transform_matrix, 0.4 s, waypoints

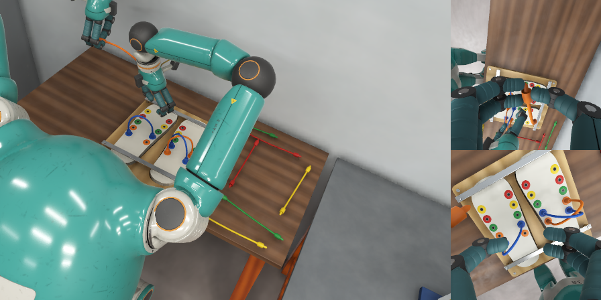R 423 23 941, 9 -12 -99, -42 -91 7, 43, tips 0 -31 130, 12 29 131, -12 29 130. L 428 207 1071, -4 7 -100, 99 17 -3, 6, tips 0 14 129, 12 -10 130, -12 -9 130. Base. Camera -280 -398 1752, 62 17 -76, 43 -89 15
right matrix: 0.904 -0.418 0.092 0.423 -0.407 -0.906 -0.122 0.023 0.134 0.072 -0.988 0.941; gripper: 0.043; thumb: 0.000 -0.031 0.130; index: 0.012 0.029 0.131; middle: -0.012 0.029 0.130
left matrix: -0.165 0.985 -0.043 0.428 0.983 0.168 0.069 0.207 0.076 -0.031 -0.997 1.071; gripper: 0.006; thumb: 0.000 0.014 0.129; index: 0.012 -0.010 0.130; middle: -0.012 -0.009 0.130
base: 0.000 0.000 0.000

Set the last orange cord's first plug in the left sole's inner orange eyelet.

right matrix: 0.904 -0.418 0.093 0.423 -0.407 -0.906 -0.122 0.023 0.135 0.072 -0.988 0.941; middle: -0.012 0.030 0.130
left matrix: -0.388 0.919 -0.076 0.333 0.914 0.394 0.094 0.162 0.116 -0.033 -0.993 1.062; gripper: 0.000; thumb: 0.000 0.009 0.127; index: 0.012 -0.004 0.127; middle: -0.012 -0.005 0.127
